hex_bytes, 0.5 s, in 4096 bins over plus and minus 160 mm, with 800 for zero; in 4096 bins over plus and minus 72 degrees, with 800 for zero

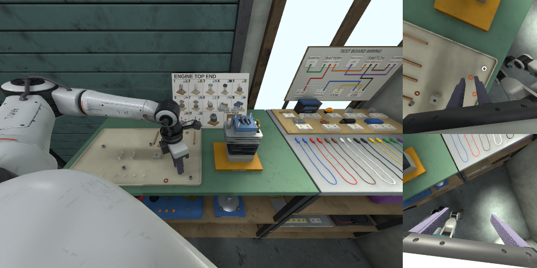R 438 207 25, 0 100 0, 83 0 -56, 128. L -92 465 315, 0 100 0, 50 0 -86, 28. Base. Head 34 42. Camera 505, 0 67 74, 100 0 0

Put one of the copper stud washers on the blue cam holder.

80080080080080080000080A8238CD800800800C86800800800800800
